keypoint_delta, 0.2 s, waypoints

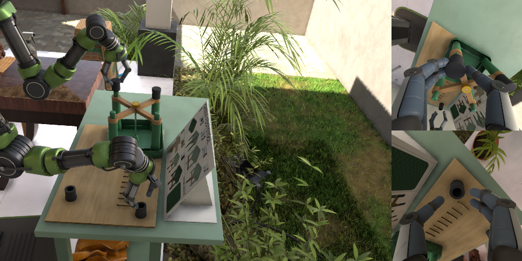R -90 864 865, 0 100 0, -67 0 -75, 48, tips 0 -33 145, 12 32 146, -12 32 147. L -254 696 1348, 0 100 0, 88 0 47, 29, tips 0 22 144, 12 -23 146, -12 -24 146. Base. Camera 950, 6 56 83, 99 -10 0

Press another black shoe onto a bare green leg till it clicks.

R500506500503500504497500498t500499500i500500500m500500500 L500501501486499490512499504t500473488i500526489m500527490 B500500500
